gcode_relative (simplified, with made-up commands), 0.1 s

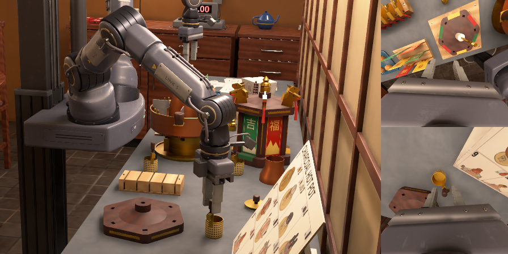R 469 -577 91, 0 0 -100, 53 -85 0, 36. L 285 408 262, 0 0 -100, -41 -91 0, 44. Base. Camera 560 -1842 651, -11 95 -28, 99 13 4

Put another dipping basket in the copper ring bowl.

T1 G91 G1 X0.1 Y0.1 Z-0.4 A0.0 B0.0 C-0.3 S6.9
